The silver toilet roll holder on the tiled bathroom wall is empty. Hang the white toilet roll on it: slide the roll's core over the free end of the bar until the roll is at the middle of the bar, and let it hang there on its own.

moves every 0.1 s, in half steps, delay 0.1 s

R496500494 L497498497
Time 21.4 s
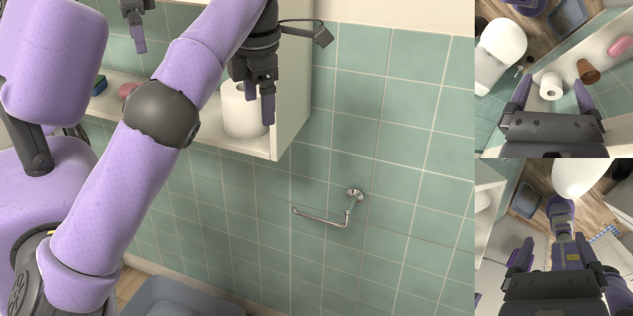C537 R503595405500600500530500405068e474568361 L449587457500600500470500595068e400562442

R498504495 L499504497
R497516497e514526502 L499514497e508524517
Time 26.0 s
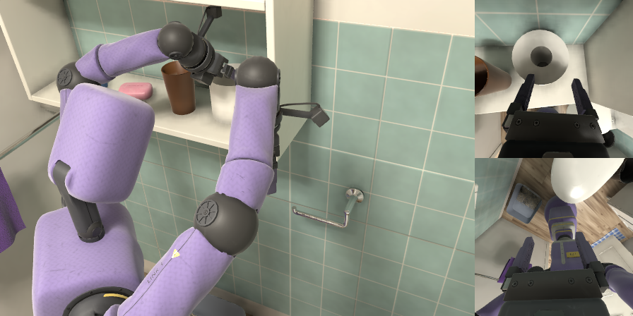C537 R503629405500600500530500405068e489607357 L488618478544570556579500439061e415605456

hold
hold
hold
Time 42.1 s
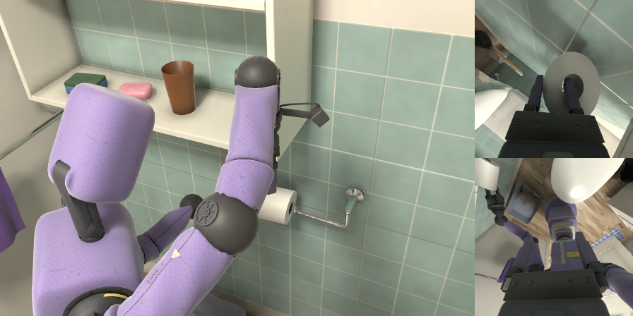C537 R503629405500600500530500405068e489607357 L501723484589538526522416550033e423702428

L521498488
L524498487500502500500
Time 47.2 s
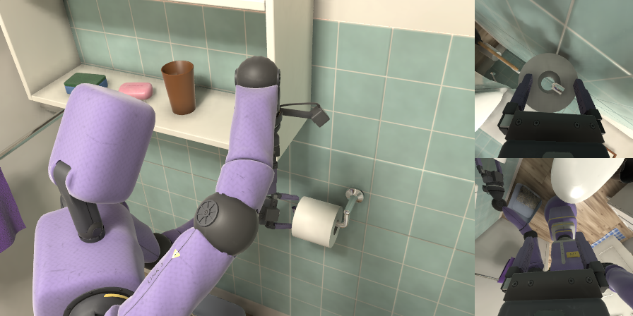C537 R503629405500600500530500405068e488607357 L525721478591536522523414545068e440698430

hold
L500498496
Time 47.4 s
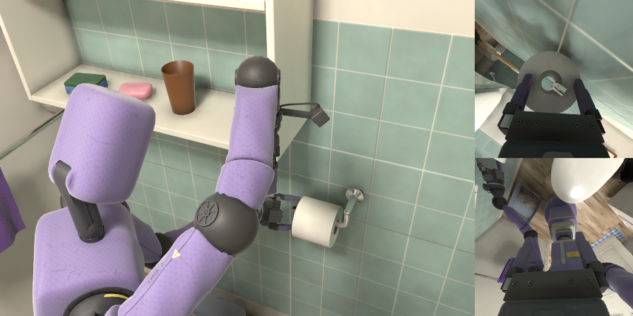C537 R503629405500600500530500405068e488607357 L527721478591536522523414545068e441698430

hold
hold
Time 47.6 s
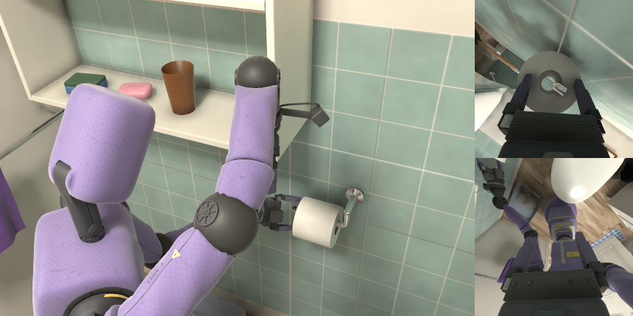C537 R503629405500600500530500405068e488607357 L527721477591536522523414545068e441698429

hold
L490494498
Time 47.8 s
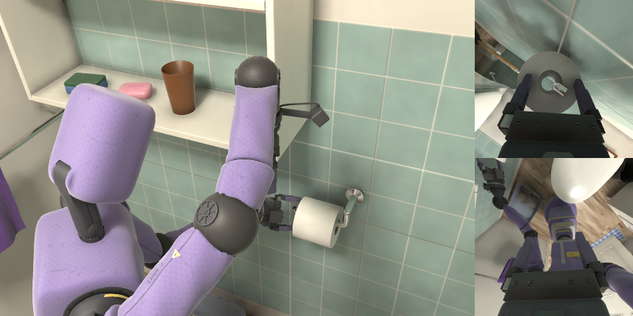C537 R503629405500600500530500405068e488607357 L527721477591536522523414545068e441698429

L477488498
L460482495
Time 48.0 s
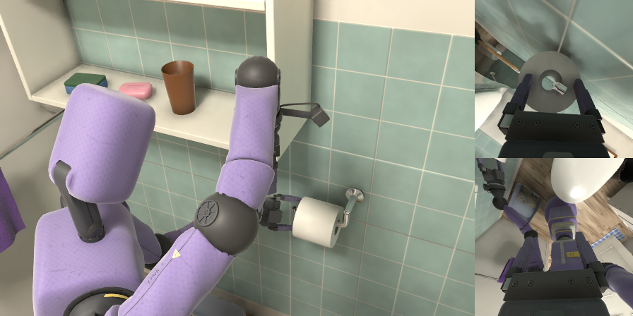C537 R503629405500600500530500405068e488607357 L524720477591536522523414545068e439699429

L449478487e465514481
L438470476e457516469
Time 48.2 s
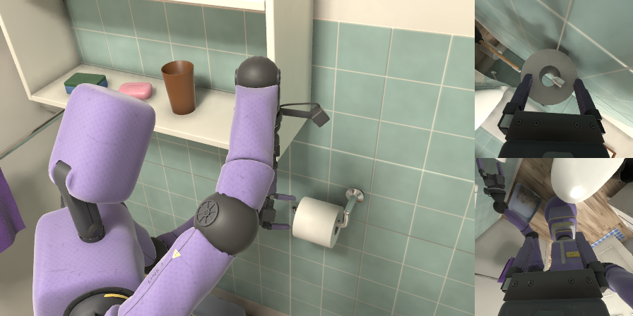C537 R503629405500600500530500405068e488607357 L519718476591536522523414545068e435701427

L433462464e451516464
L433460458e449512463
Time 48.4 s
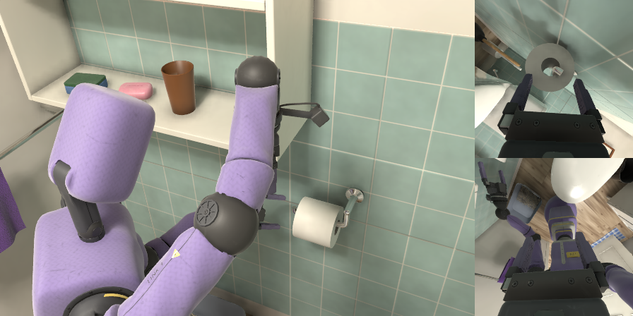C537 R503629405500600500530500405068e488607357 L511714473591536522523414545068e429703422

L438462458e453508463
L454470466
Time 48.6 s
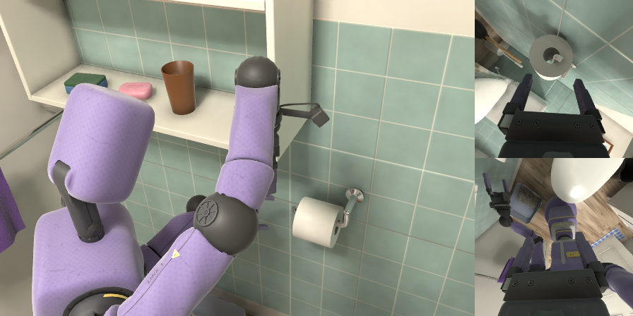C537 R503629405500600500530500405068e488607357 L504710468591536522523414545068e423703418

L471480478
L486490487
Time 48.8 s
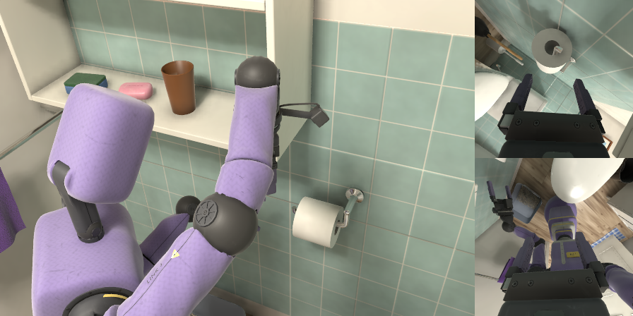C537 R503629405500600500530500405068e488607357 L501708466591536522523414545068e420704415

hold
hold
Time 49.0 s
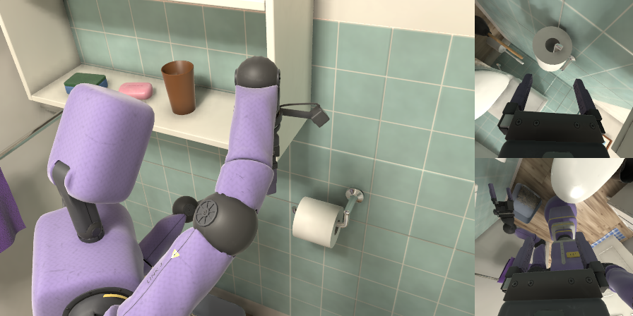C537 R503629405500600500530500405068e488607357 L501708465591536522523414545068e420704415

hold
hold
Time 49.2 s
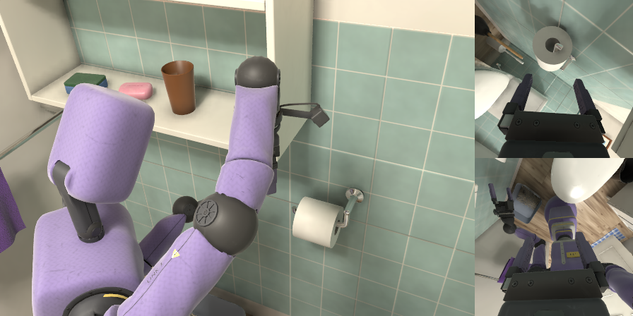C537 R503629405500600500530500405068e488607357 L501708465591536522523414545068e420704415

hold
hold
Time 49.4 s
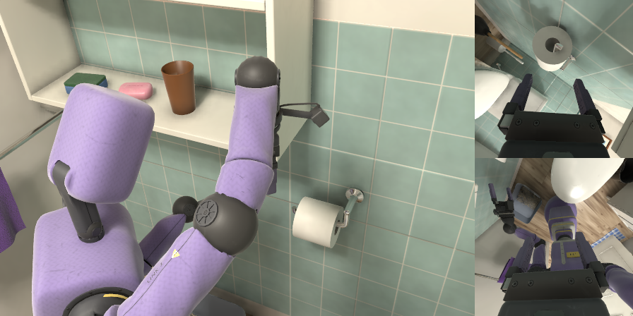C537 R503629405500600500530500405068e488607357 L501708465591536522523414545068e420704415

hold
hold
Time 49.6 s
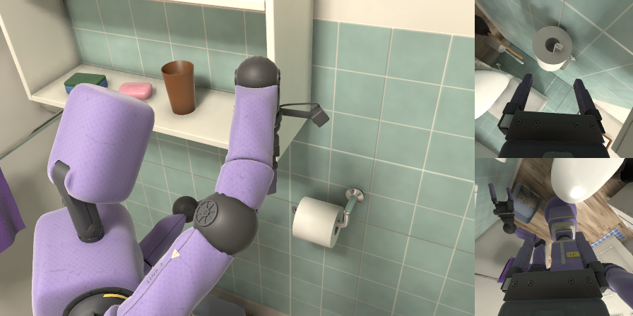C537 R503629405500600500530500405068e488607357 L501708465591536522523414545068e420704415

done
